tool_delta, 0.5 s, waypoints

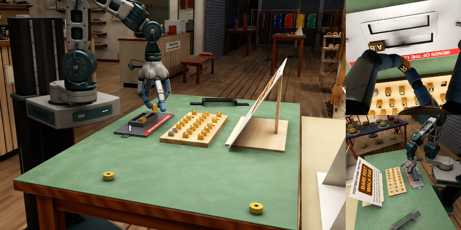R -68 316 1297, 1 100 0, 95 -1 31, 15, tips 0 -16 158, 116 0 144, 0 18 157, -116 0 144. Base. Camera 400, 0 27 96, 100 0 0

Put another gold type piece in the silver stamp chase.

R498461512501501573485t500502499i500500500m500496499r500500500 B500500500
